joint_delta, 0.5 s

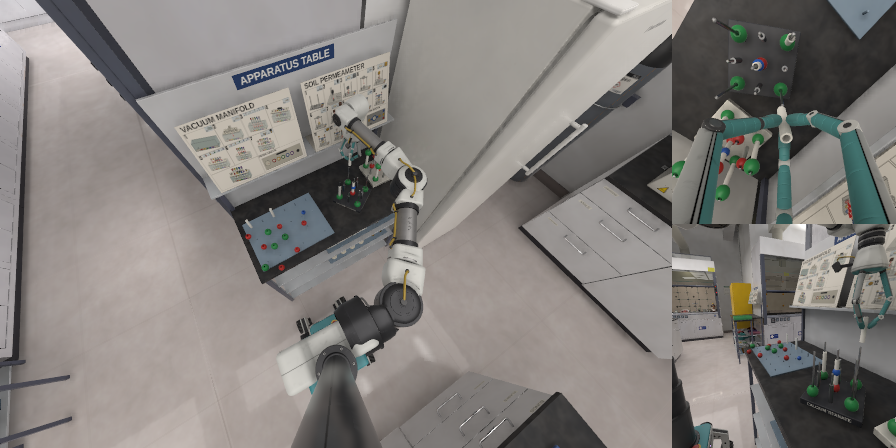R joints 92 43 -85 58 86 -92 -1, 714 -454 241, 6 0 -100, 96 26 6, 8, tips 0 -9 199, 8 5 199, -11 7 199. Torso joints 453. Base. Camera 37 -38 1107, 39 -19 -90, -45 -89 0

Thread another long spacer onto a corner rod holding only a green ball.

R472543508578487551535492t500507498i487495495m513492495 B500500500
